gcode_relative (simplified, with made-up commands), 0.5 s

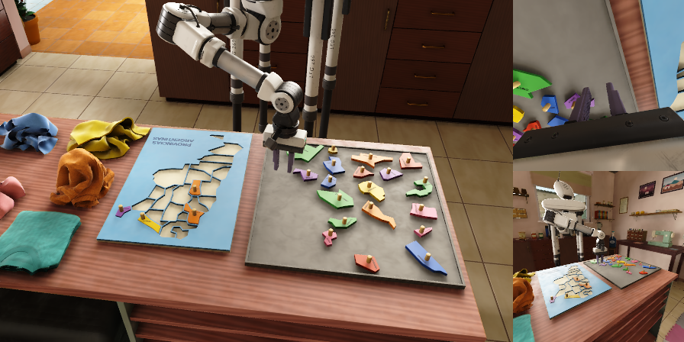R 615 240 848, 0 0 -100, 14 -99 0, 28. Base. Camera 1524 566 1631, -70 -32 -64, -41 91 1

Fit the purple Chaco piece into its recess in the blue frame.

G91 G1 X-44.1 Y51.8 Z-9.1 A-0.2 B0.2 C-7.8 S28.3
